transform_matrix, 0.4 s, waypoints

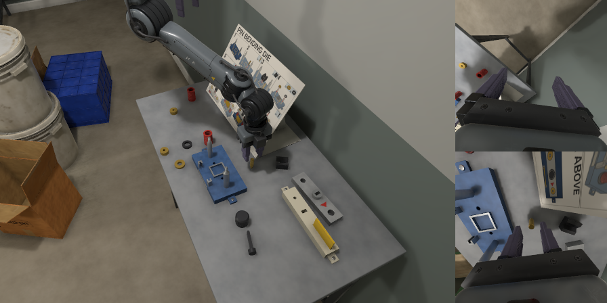R 401 -406 74, 0 1 -100, 90 43 0, 37. L 150 220 255, 0 0 -100, 48 88 0, 94. Base. Camera 337 -1031 818, -2 65 -76, 100 2 -1
right matrix: -0.434 0.901 -0.003 0.401 0.901 0.434 0.006 -0.406 0.006 0.000 -1.000 0.074; gripper: 0.037
left matrix: -0.879 0.477 -0.001 0.150 0.477 0.879 0.001 0.220 0.002 0.000 -1.000 0.255; gripper: 0.094
base: 0.000 0.000 0.000

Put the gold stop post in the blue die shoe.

right matrix: -0.434 0.901 -0.001 0.403 0.901 0.434 -0.004 -0.406 -0.003 -0.003 -1.000 0.045; gripper: 0.020
left matrix: -0.879 0.477 -0.001 0.151 0.477 0.879 0.001 0.220 0.002 0.000 -1.000 0.255
